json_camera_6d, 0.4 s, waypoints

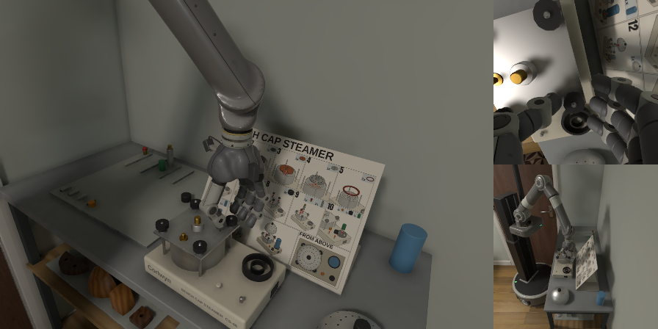R -32 113 659, -7 89 46, 77 -24 59, 35, tips 0 -30 176, 30 28 178, 0 28 178, -30 28 178. Base. Camera 1342, 7 -89 -45
{"arm": {"position": [-0.032, 0.113, 0.659], "rotation": [-0.631, -0.392, 0.669, 0.772, -0.243, 0.587], "gripper": 0.035, "thumb": [0.000, -0.030, 0.176], "index": [0.030, 0.028, 0.178], "middle": [0.000, 0.028, 0.178], "ring": [-0.030, 0.028, 0.178]}, "base": [0.000, 0.000, 0.000]}

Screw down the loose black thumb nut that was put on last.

{"arm": {"position": [-0.032, 0.114, 0.658], "rotation": [-0.626, -0.394, 0.673, 0.777, -0.240, 0.582], "gripper": 0.024, "thumb": [0.000, -0.025, 0.176], "index": [0.030, 0.022, 0.178], "middle": [0.000, 0.022, 0.178], "ring": [-0.030, 0.022, 0.178]}, "base": [0.000, 0.000, 0.000]}
